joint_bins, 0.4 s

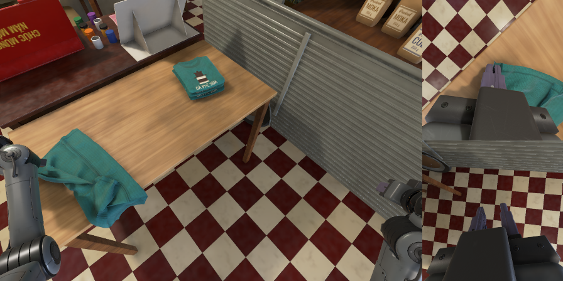R joints 5 11 18 124 21 -99 -10, 475 -461 952, 51 -26 -82, -45 -89 0, 30. L joints 22 28 28 68 41 -88 8, 430 721 813, 3 30 -95, 100 -9 1, 3. Torso joints 387. Base. Head 8 58. Camera 228 10 1506, 53 7 -85, 14 -99 0

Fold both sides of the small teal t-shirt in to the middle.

128 128 128 128 128 128 128 81 132 129 131 131 114 138 114 0 128 128 128 128 128 128
